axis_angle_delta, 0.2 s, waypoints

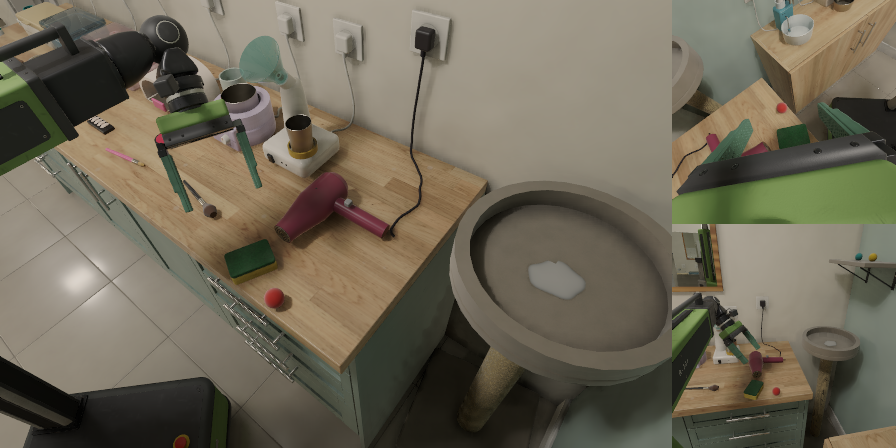R 540 233 1056, 19 -63 -75, -95 -30 0, 110. Camera 722 -274 1538, 0 64 -76, 99 -10 -8

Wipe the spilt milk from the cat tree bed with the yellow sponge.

position: 0.0 0.0 -4.8; rotation: -0.77 -0.44 0.46 1.0
